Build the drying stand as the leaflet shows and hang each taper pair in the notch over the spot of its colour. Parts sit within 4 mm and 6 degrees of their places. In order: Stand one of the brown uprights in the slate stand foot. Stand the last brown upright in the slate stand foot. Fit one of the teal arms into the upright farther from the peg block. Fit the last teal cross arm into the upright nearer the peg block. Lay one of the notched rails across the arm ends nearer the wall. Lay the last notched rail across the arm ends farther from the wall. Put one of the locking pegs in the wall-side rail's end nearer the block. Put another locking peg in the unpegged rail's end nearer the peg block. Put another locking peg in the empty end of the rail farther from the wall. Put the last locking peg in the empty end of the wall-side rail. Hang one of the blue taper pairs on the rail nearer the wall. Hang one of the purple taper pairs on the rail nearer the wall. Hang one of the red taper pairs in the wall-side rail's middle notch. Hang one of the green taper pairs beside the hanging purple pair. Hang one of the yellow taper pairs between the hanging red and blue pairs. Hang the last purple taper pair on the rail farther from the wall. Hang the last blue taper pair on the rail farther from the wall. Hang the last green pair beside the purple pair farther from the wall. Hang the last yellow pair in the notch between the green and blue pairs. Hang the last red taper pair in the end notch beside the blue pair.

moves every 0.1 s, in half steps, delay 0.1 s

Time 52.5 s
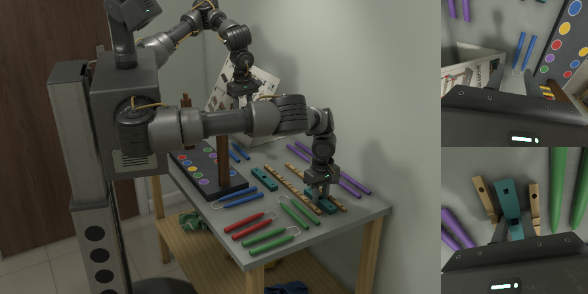C528 R567719557500600501411500455028e533619515 L510677647500600501410500456042e479592696

R499484498
R500472500
R498460501
R496442501498496501500
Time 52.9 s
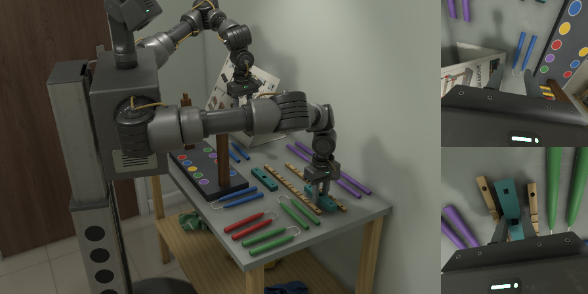C528 R567715557500600501411501455028e533617514 L510677647500600501410500456042e479592696

R489424503498490501500
R469400507500482500500e493416483
R447386510500474500500
R429384515501466502500
